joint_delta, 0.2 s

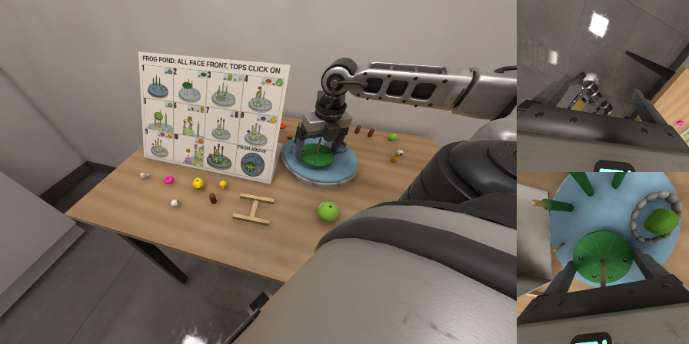R joints 87 97 -91 117 -92 86 -132, 310 -444 53, 1 0 -100, -47 -88 0, 101. L joints 100 71 -90 116 -83 97 -91, 380 310 133, 0 0 -100, 70 -71 0, 110. Torso joints 329. Base. Head -40 47. Camera 102 -51 403, 53 -44 -73, -64 -77 0

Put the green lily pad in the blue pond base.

R491499493499494485501490 B500500500
